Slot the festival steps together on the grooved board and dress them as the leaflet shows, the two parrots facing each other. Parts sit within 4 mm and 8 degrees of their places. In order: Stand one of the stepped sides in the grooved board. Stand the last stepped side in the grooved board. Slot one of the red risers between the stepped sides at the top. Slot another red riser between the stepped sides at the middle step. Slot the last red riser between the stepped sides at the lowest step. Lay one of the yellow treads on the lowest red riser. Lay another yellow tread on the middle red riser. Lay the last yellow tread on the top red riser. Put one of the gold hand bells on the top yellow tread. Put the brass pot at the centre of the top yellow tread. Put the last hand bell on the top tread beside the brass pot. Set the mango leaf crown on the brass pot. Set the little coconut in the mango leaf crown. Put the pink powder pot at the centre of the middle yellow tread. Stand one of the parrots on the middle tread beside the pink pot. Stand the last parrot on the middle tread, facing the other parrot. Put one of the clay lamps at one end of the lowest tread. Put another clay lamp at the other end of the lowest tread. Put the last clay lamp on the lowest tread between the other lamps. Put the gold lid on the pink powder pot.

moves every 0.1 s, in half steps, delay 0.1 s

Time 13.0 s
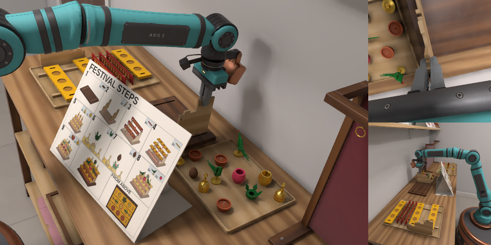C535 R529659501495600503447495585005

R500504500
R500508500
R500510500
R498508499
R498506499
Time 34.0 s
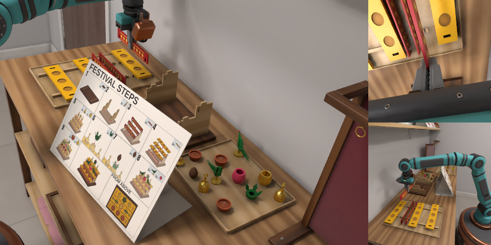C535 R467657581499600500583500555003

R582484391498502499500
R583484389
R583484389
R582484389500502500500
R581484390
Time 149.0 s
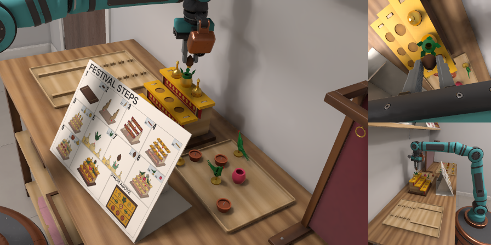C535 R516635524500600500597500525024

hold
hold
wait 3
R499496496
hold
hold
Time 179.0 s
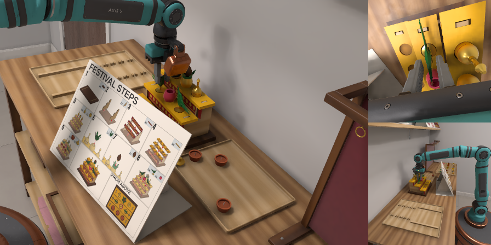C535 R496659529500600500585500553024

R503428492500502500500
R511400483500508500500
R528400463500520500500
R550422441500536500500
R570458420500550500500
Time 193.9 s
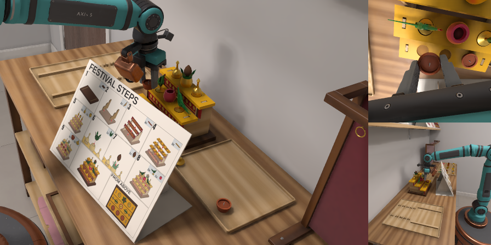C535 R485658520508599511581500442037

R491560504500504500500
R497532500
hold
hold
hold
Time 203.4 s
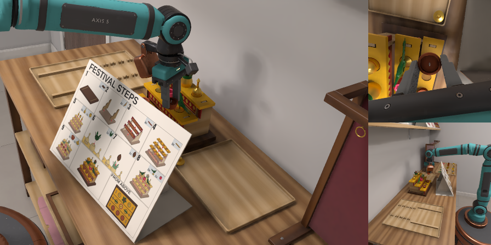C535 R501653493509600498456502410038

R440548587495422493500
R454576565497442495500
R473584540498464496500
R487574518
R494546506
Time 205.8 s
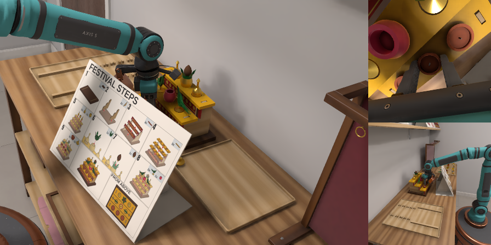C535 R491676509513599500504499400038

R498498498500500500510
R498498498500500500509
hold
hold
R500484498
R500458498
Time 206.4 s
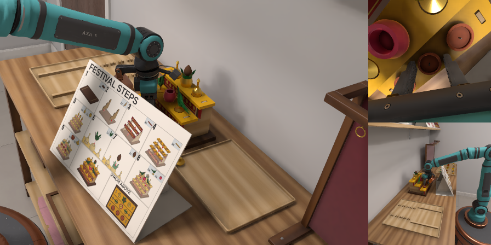C535 R490676509513599500504499400048

R504424490502504500500
R509398478502510502500
R523404455504522504500
R543432427504536506500
R558474403504548510500
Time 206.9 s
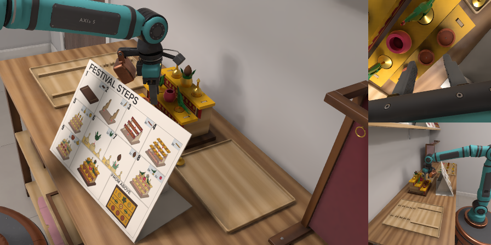C535 R494659503511599500492501400047

R566506391505554512500
R566524389504556512500
R563528388502556510500
R560534396501552508500
R555546406500546509500
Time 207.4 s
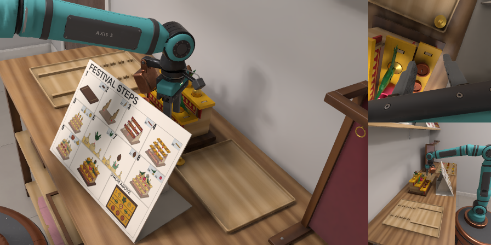C535 R507662481504600501456502410047

R542554430499536507500
R523552457
R509538481498510501500
R498520494
R499506498
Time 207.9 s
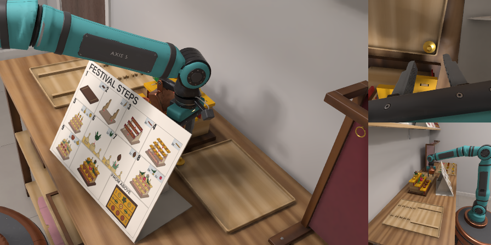C535 R514672470499600500439500421047

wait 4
R498498501
hold
hold
hold
R497498500502500499477
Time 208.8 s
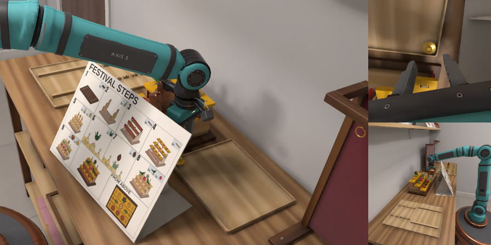C535 R514673470499600500439500421047

hold
hold
hold
R500500500
R500520500
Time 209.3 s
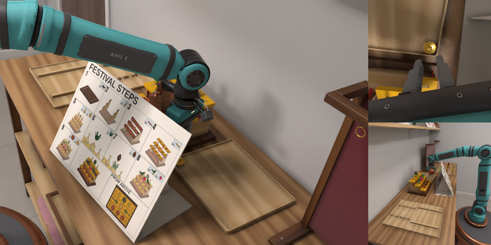C535 R514673470500600500439500421024

R498546501
R497570500
R497580500
R499568498
R499550498
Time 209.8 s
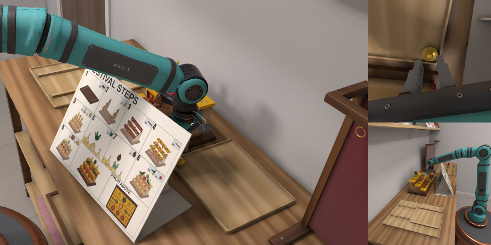C535 R514685470500600500439500421024

R499524498
hold
hold
hold
R497498500500500500476
hold
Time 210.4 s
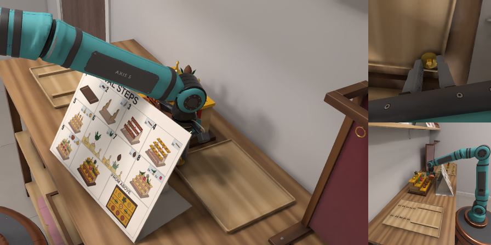C535 R514690470500600500439500421024

hold
hold
R500494500
R500472500
R500444500
R497408502500498500500
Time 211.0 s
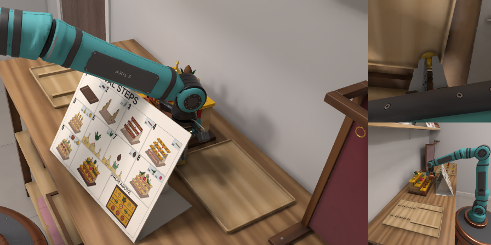C535 R514689470500600500439500421010

R495386506
R493376520500492500500
R489380538500488500500
R484390562500480500500
R481402580500474500500
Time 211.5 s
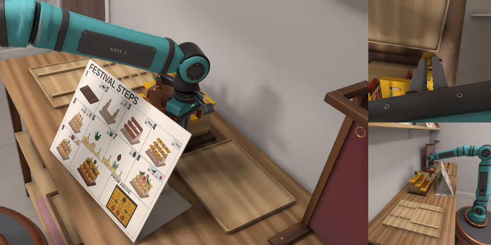C535 R513667473500600500442500419010

R477416595500470500500
R474426603500468500500
R472432607500466500500
R471434610500464500500
R471446612501464502500
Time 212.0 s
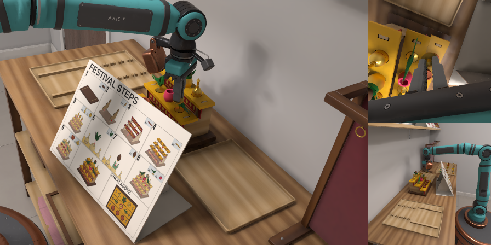C535 R508647496500600499464500407010

R473466609501464502500
R477512590501470502500
R483552566502478500500
R490568534
R496556513502496500500
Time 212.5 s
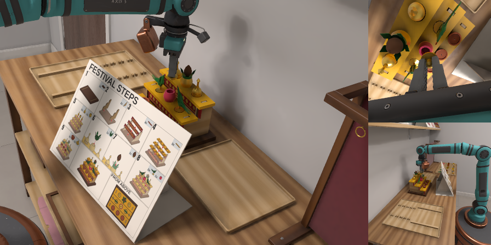C535 R503647516500600499486499401010

R498530500
hold
R498500498
hold
hold
hold
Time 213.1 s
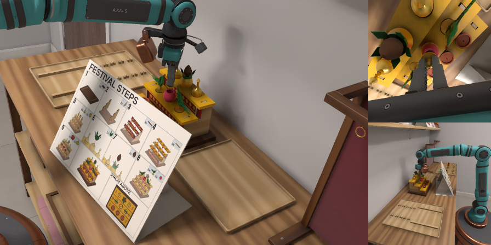C535 R503653517500600500486500401010

hold
R499496496
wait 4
R498502498
R497506496
R497510496
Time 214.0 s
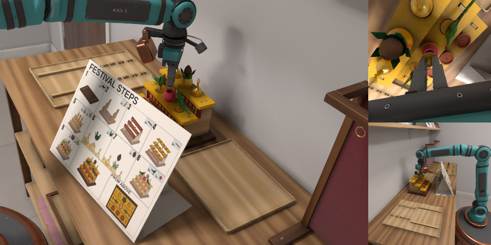C535 R503653517500600500486500401010

R497510496
R498510498
R500510498
R500510498
R500508498
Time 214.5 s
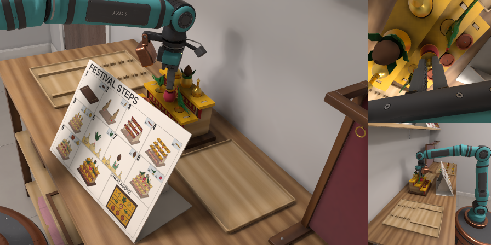C535 R503656517500600500486500401010

R498508498
R498508498
hold
hold
hold
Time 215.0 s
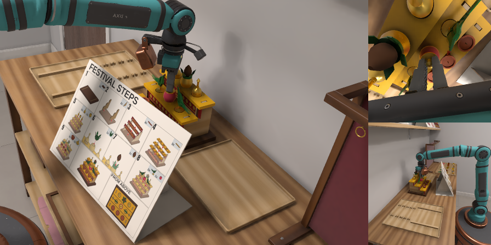C535 R503658517500600500486500401010

R498498498500500500522
hold
hold
hold
R499492496
R499472496
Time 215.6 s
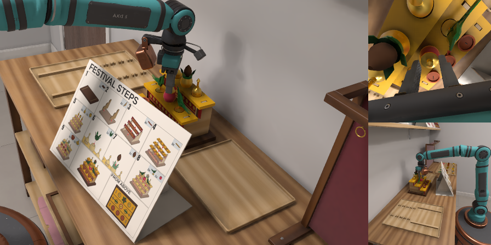C535 R503658517500600500486500401032

R499444496
R495408497
R489386493
R471380482
R451390468
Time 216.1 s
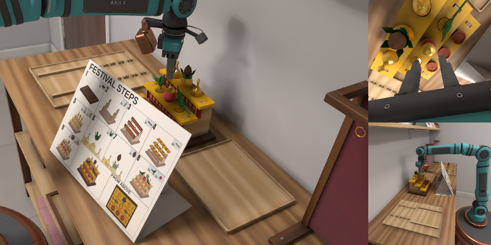C535 R502643516500600500486500401032

R431412455
R422436450
R429462455
R447478465
R471490480500500502500
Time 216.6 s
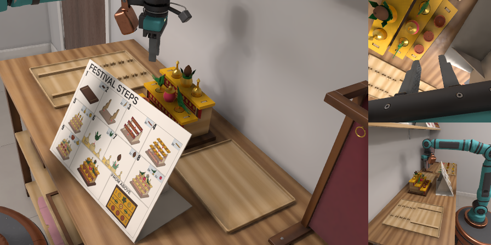C535 R488627508500600500486500401032

hold
hold
R498498498
hold
hold
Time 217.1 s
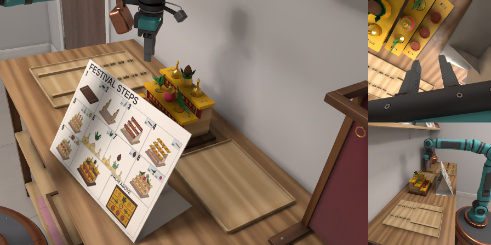C535 R486627506499600500486500401032

hold
hold
hold
hold
hold
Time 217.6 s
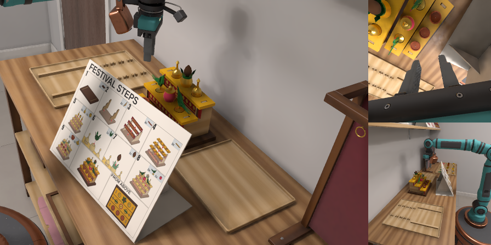C535 R486627506499600500486500401032

hold
hold
hold
hold
hold
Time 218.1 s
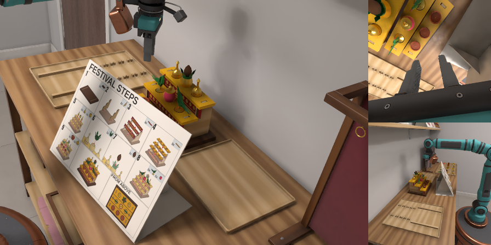C535 R486627506499600500486500401032

done
